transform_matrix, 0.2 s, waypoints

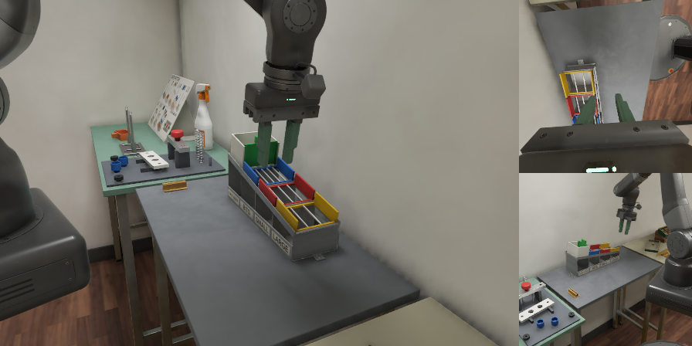R 455 -215 204, 5 17 -98, -96 28 0, 36. Base. Camera 44 -622 381, 64 69 -34, 74 -67 1
matrix: -0.280 -0.959 0.050 0.455 -0.944 0.285 0.166 -0.215 -0.174 -0.001 -0.985 0.204; gripper: 0.036
base: 0.000 0.000 0.000

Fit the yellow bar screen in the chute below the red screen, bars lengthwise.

done
